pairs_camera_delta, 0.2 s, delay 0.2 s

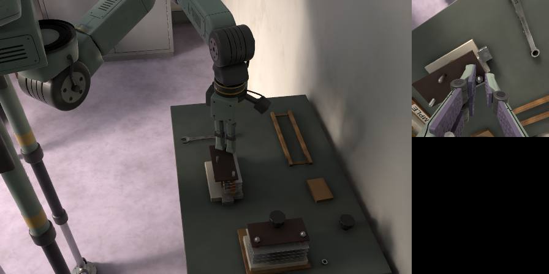R 49 9 953, 1 73 69, 38 -64 67, 13. Base. Camera 1528, -1 -73 -69

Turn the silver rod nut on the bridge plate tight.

position x=+0 y=+1 z=+0 rotation rx=+0.3 ry=+25.5 rz=+24.0 grip=-13 | base forward=+0 left=+0 turn_left=+0.0
